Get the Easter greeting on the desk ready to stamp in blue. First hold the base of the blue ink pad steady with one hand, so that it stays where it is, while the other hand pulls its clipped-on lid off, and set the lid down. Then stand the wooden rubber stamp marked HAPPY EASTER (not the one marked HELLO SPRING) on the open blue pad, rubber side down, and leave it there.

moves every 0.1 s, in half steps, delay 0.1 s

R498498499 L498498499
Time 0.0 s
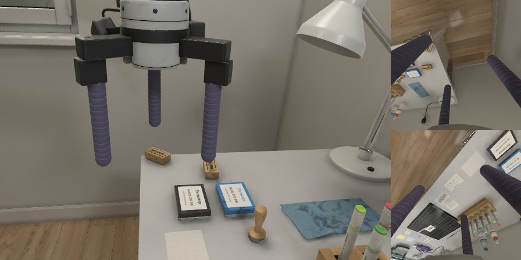C525 R492544329500600500485500599116e397466306 L471535463500600500485500599116e375466439

L507508488498508499500
L521522470493522498500
L536536456490534494500
L546544445485546489479
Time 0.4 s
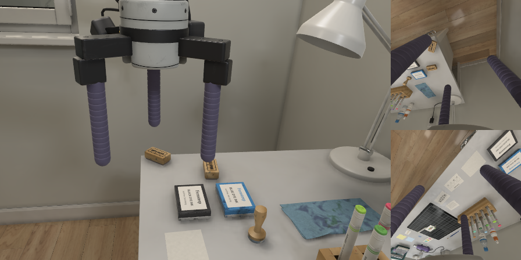C525 R492544329500600500485500599116e397466306 L474538459501600496496504600116e376467440

R504506509501490498500 L548546438484554488500
R511516528500476494500 L547542440483558484500
R519524541499462488500 L545540443483558482500
R523530550500450485500 L544538445484558479500
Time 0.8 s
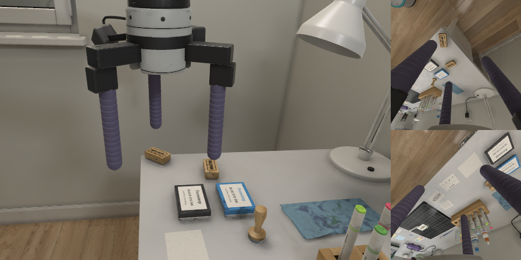C525 R495546333503600500472501596116e398467307 L485549446506598483538514591095e382473446

R524530552498442484500 L542536446486558477500
R525528549495440481500 L542534448485556475500
R523524550495438481500 L540532448487556472500
R523522548493438481500 L537532451488556470500
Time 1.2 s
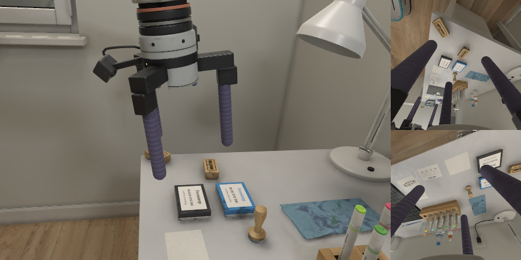C525 R501553345516599501434509575116e400468308 L495557434512594468576512564095e388481453

R522522544491438480500 L537530451488554468500
R522522544488440478500 L539530451489552466500
R522520544486440479500 L537530451489552466500
R519520543484440479500 L537530453491550463500
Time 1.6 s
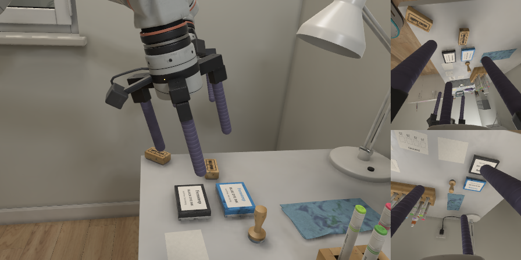C525 R506559355529596504410526535116e403470308 L504565423517587454596495527095e394491459

R521520540482442480500 L537532453492548461500
R521520540482442478500 L536530454493548458500
R519520541480442478500 L534530454493548456500
R519520541476444477500 L534530454493546456500
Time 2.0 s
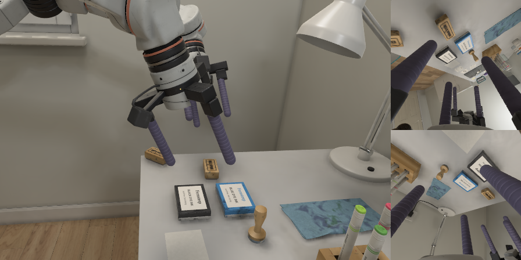C525 R511564365541591506410542487116e406473309 L512572413522578442594467491095e400503463

R520520538474446478500 L534530454494542454500
R520522538474446478500 L534532454496540452500
R520522536471448476500 L532532457495540450500
R519526534469448475500 L532532457495538450500
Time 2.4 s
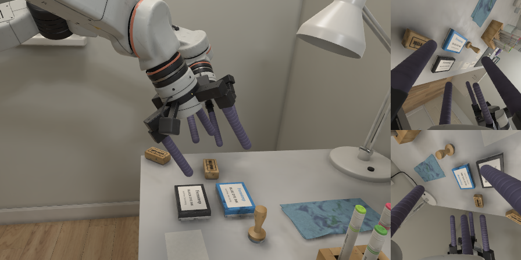C525 R515568373551585508429548448116e409476313 L519578405526569432573440467095e406517464

R521528532469450477500 L527534460497536449500
R519532526467454477500e518526530 L523534461498532451500
R517534518472462480500e516526531 L519534468498524459500
R513536511482476488500 L510534477499516471500
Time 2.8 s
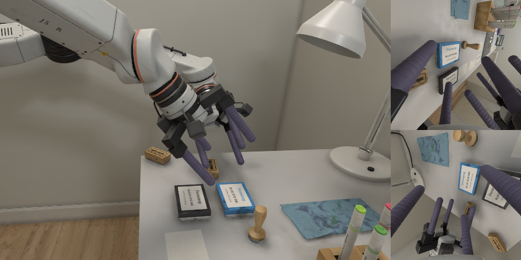C525 R521576381563577509467538413116e411480320 L526587395529555422530417453095e411533461

R509524502492488492500 L502522485500508484500
R502508500 L500506492
L497498497500500498500
hold
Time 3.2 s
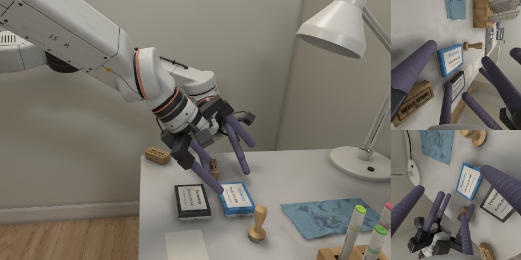C525 R523581382566574510477533409116e412482325 L528592393530552420519414452095e413539460

L498498499
hold
hold
R497496495 L495494497
hold
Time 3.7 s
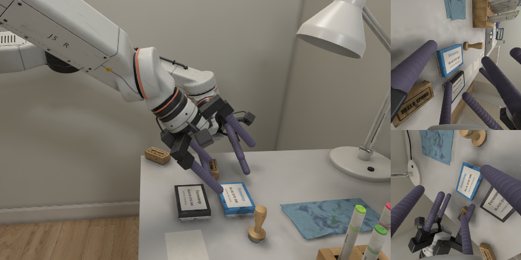C525 R523581382566574510477533409116e412482325 L528592393530551420519414452095e413539460

hold
hold
L500514484
R500500498 L502528468500502500500
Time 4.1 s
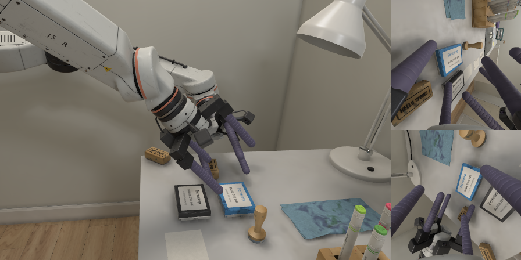C525 R522581382566574510477533409116e412482325 L528591393530551420519414452095e412539460

R508508500 L502528468
R519520501 L501518479500500500486
R525530502 L499510490
R530534503500500500500 L497506497
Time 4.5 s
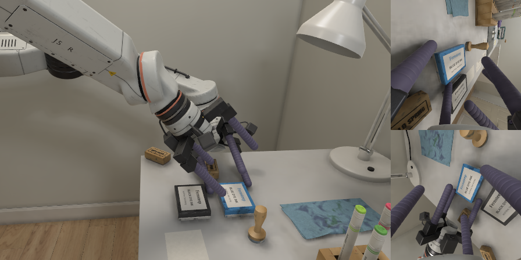C525 R525583382566574510476533409116e414484325 L528597387530551419518414452095e414543456

R528530503 L496504499
R519522503500500500500 L496506499
R508510500
hold
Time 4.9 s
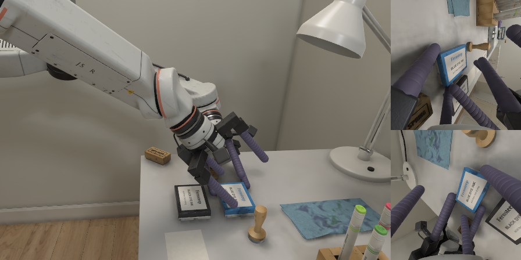C525 R531590383566575510476533409116e419492326 L529598387530551419518414452081e415543456

hold
hold
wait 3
R498498500
hold
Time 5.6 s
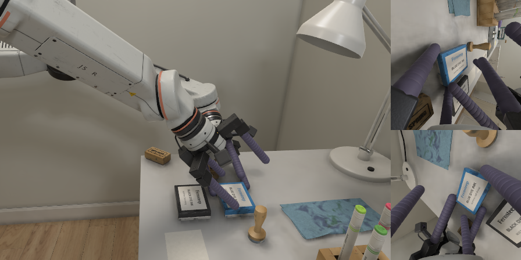C525 R531590383566575510476533409116e420492327 L528598387530551419518414452081e415543456

hold
hold
R511510501
R521522503500498500500
R521524503
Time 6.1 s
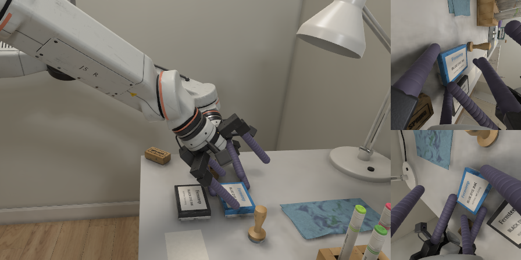C525 R532591383566575510476533409116e421494327 L528598387530551420518414452081e415543456

R517516502
R509510502
R504506499502500500483
R501504498
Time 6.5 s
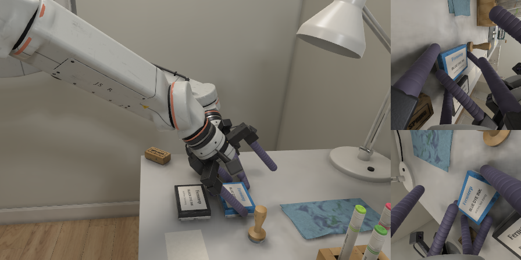C525 R536596384565575510477533408116e424499327 L528598387530551420518414452081e414543456

hold
hold
hold
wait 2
R500498498504500499500
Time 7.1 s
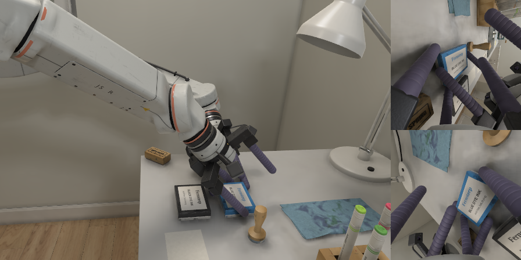C525 R537596384565575511477533409109e424500327 L528598387530551420518414452081e414543456

R499496496508500500500
R499496496511500501500
R499496496509500502500 L497502497502500500491
R500496498506500500500
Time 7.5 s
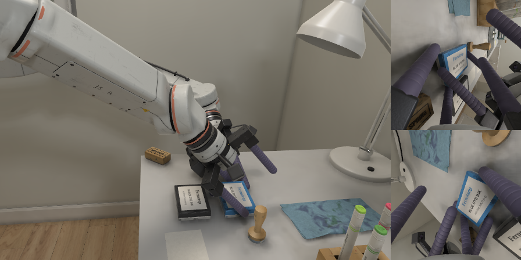C525 R537596384565575514477537410109e425499325 L528598387530551420518414452081e415543456

L498504499
hold
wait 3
R500496498
R499492496
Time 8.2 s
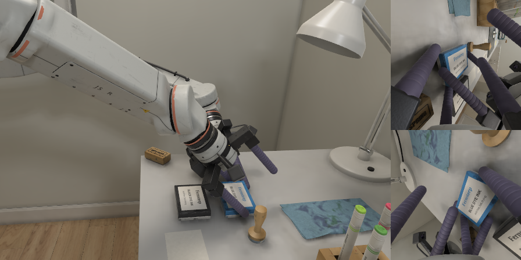C525 R537596383565575514477538410109e425499325 L529598387530551420518414452079e415543456

R499490494
R499490494
hold
R500498498
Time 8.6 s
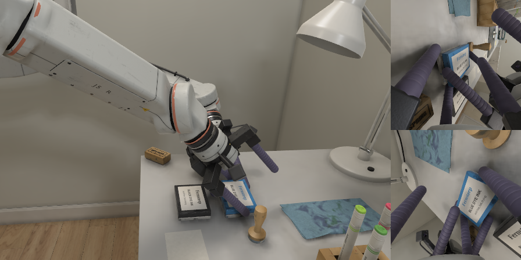C525 R537595383565574516477539411109e425498323 L529598387530551420518414452079e415543456

hold
R498498499
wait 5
R498490499 L496502499
R498482499 L496500499500500500516
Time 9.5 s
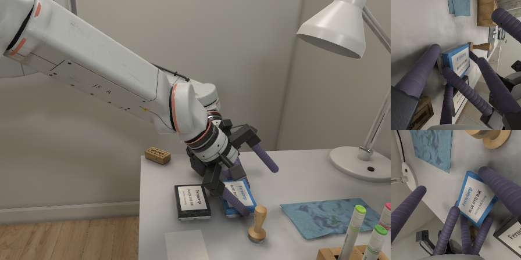C525 R537594383565574516477539411109e425498323 L529598387530551420518414452079e415543456

R498480499 L496498499
R498482499
R498486499 L496498499
L492500500
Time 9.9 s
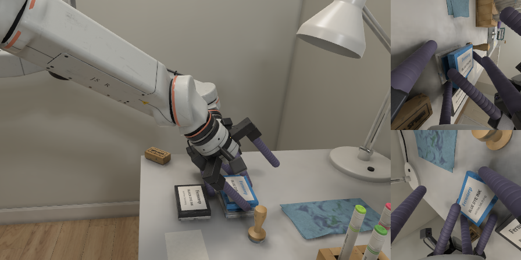C525 R537591383565574516477539411109e424497322 L529598387531551420518414452094e414543456

L488486516
L481470538
L474450558
R499494502 L471444572
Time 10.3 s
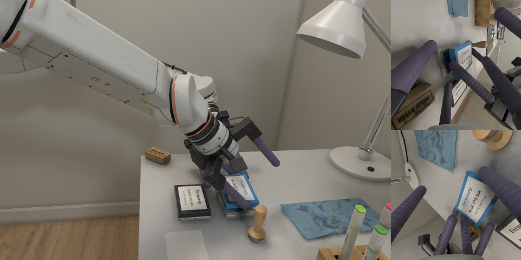C525 R537591383565574516477539411109e424497322 L526594393530551420518414452095e412541460

R501478512 L473448581
R503462526498502499500 L475460587
R506466556496502499500 L476468593
R508484587496500499500 L478474592
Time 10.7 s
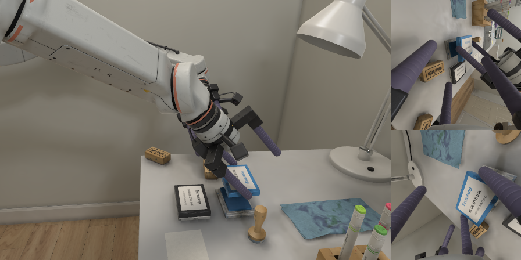C525 R538585387565574514476538411109e424497323 L521584412530551420518414452095e405535472

R511504590496500499500 L483482587
R511514584498500499500 L486484580
R508520572498500499500 L485484572
R504528557497500497500 L484486566
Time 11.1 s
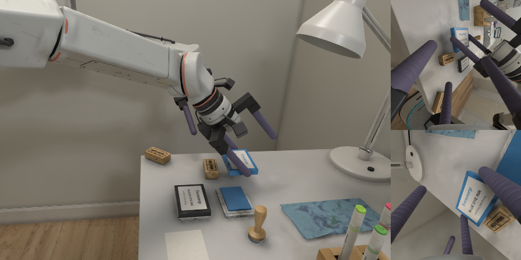C525 R541587407565575512476535409109e426510336 L518580431530551420518414452095e400534478

R504534548 L485488562
R503536534500500498500 L484488568
R500538515 L483486579
R498530500 L481484579
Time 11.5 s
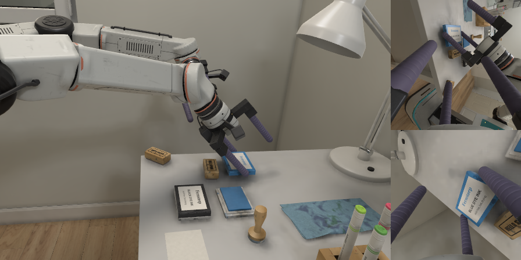C525 R542595417565575510476533409109e426527347 L515578447530551420518414452095e399535480

R497516497 L484482566
R495504495500500500510 L488488540
R495498495 L493496514
L496498499
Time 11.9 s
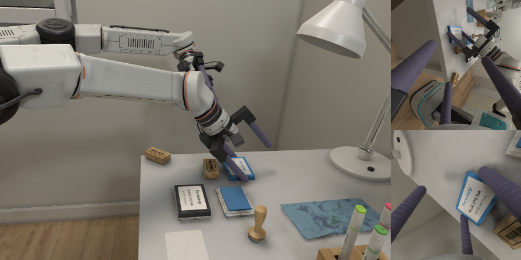C525 R542598417566575510476533409109e426531348 L513575460530551420518414452095e400537479

hold
hold
hold
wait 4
R494496493 L494498493
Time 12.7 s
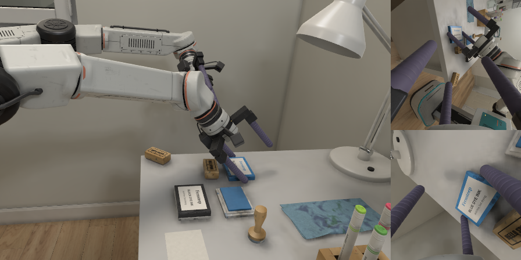C525 R542598417565575510476533409116e426531348 L513575460530551420518414452095e400537479

hold
L495496495
L495496495
hold
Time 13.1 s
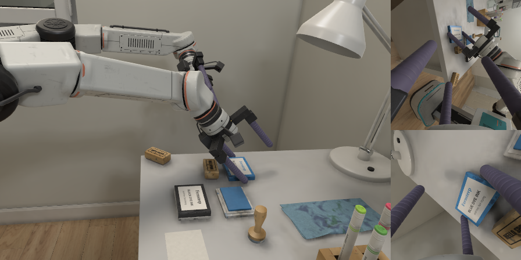C525 R542598417566575510476533409116e426529348 L513575460530551420518414452095e400537479

R493496496
R482480494
R467462492500498498500
R454454491500494498500e492424475
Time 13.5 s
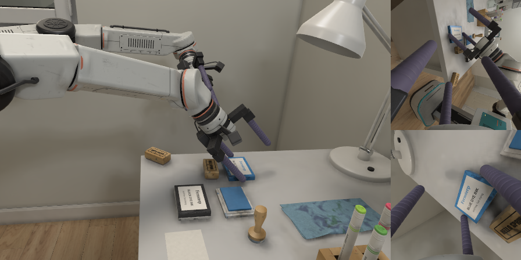C525 R540596417566575510476533409116e426526347 L513575460530551420518414452095e399537480

R449454493500490500500
R445458496500486502484
R435468496500480502500
R423476499500474502500
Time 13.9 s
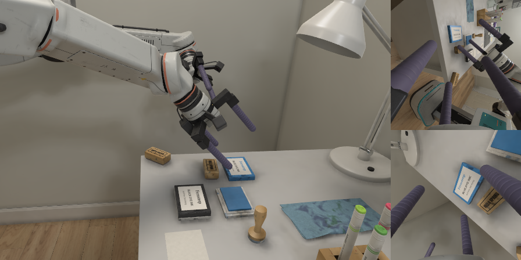C525 R528587416565574516485533407109e422506341 L513575460530551420518414452095e399537480

R416480501500468500500
R404486504500462500500
R392494507500456502500
R387498509500454502500
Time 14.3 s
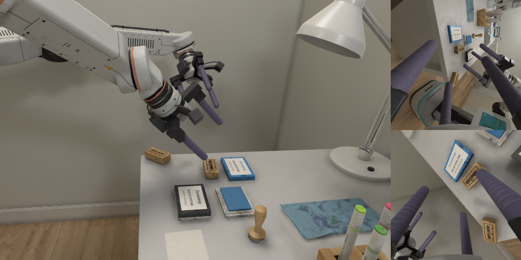C525 R509584416559574532509533406100e415489332 L512575460530551420518414452095e400537480

R387502511500452500500e507480432
R392510515500452500500e527504427
R410520519500454502500e542528431
R446530524500464502500e555550451
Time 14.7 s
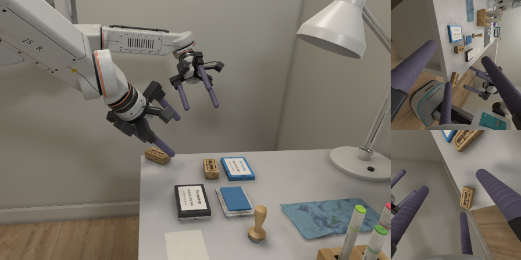C525 R485586419544574550541533415100e413482319 L512575460530551420518414452095e400537479

R480530526500476502500
R494520516
hold
hold
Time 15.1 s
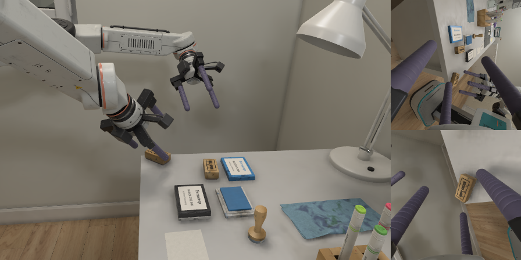C525 R481591424536575556553533422100e421490313 L513575460530551420518414452095e400537479

hold
hold
hold
R500500500
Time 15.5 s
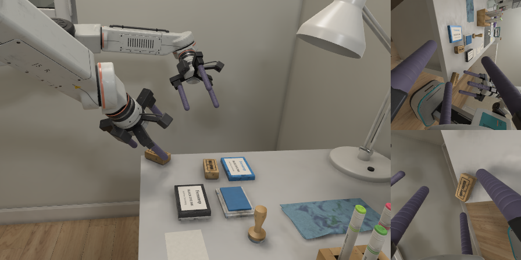C525 R480591424536575556553533422100e421490313 L512575460530551420518414452095e400537480

hold
R498500500
hold
hold
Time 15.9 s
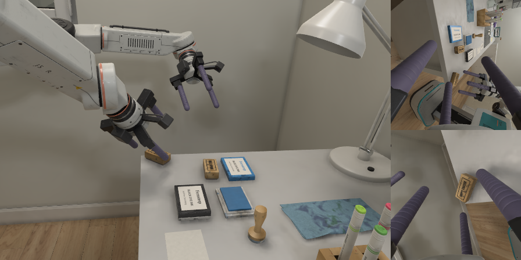C525 R481591424535575556553533422100e422490313 L513575460530551420518414452095e400537479

hold
R507512511501498498500
R514528523
R514530523
R510522516
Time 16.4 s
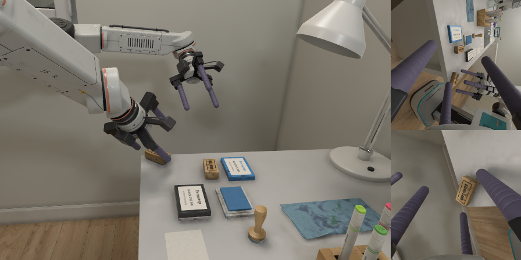C525 R482594427536574557554533423100e423493316 L512575460530551420518414452095e400537480

R504512509
R501506506500500500460 L495496495
R500504502500500500460
R500502498500500500460
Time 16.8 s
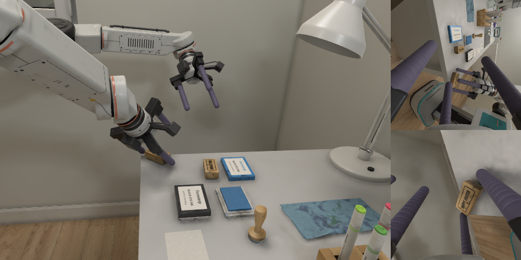C525 R484598430535574557554533423100e425497319 L512575460530551420518414452095e399537480

R497500497500500500460
R497498497502500500460
R498496499502500500490
R498496499500500500490
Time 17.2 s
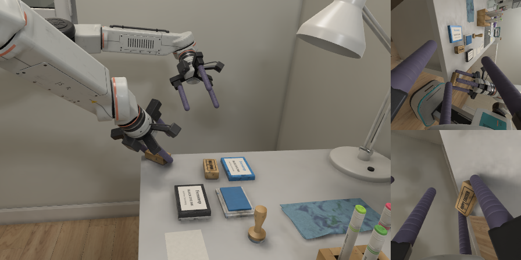C525 R484599430535574557554534423074e425497319 L513575460530551420518414452095e399537480

R498498499500500500490
hold
hold
hold
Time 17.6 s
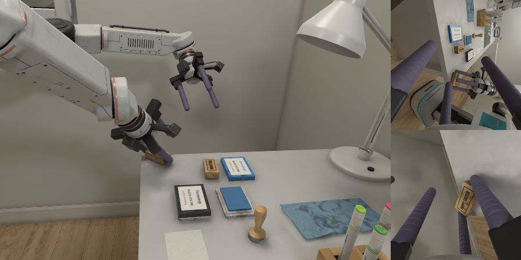C525 R484599430535574557554534423074e425497319 L513575460530551420518414452095e399537480

hold
hold
R497496497
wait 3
R499474496500504500500
R504452493500508498500
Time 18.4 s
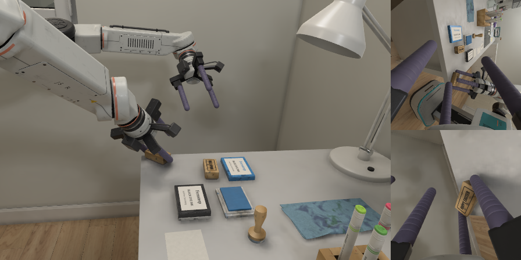C525 R484599430535574557554534423074e425497319 L513575460530551420518414452095e399537480

R524446473500516498500
R546454453500526500500
R563462440500532500500
R571474432500534500500
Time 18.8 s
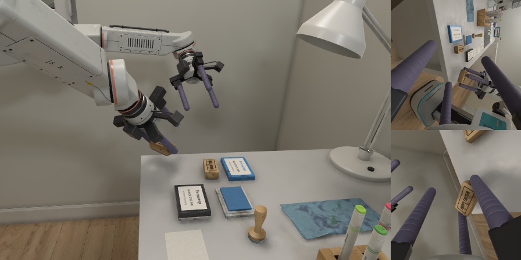C525 R490589424542574552544533417074e421490318 L512575460530551420518414452095e399537480

R575482429500534500500
R574486427500532500500
R576488427500532498500
R576490425500532498500
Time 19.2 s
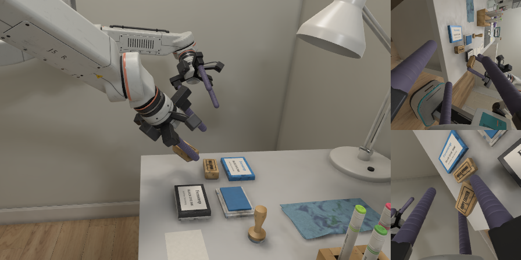C525 R507584409554574540521534408074e418487318 L513575460530551420518414452095e400537480

R574494427500534500500e515520502
R572502428498534500500
R569512431500532498500
R560518437500532498500
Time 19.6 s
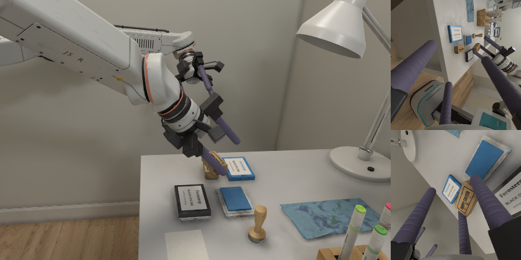C525 R524584393562575525498533406074e420489318 L513575460530551420518414452095e399537480

R540526457500526498500
R520530474500518498500
R508520490
R499506496500502500500
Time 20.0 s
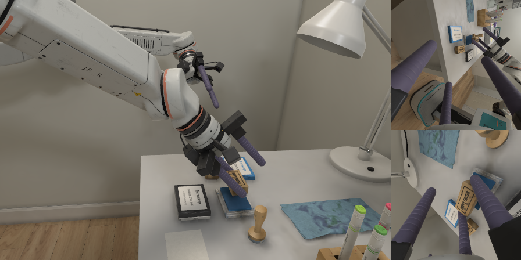C525 R534590383566574513480534408074e422494324 L513575460530551420518414452095e399537480

hold
hold
R498510500500502500500
R498522500
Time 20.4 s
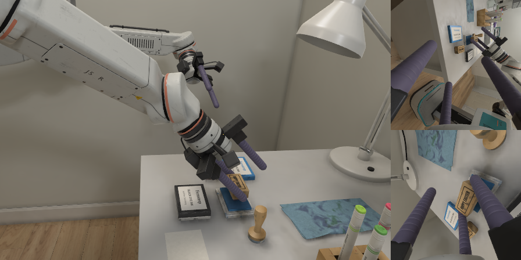C525 R534591383566574512479534408074e422494325 L512575460530551420518414452095e399537480

R498520500500502500500
R498510499500500500525
hold
R497498497
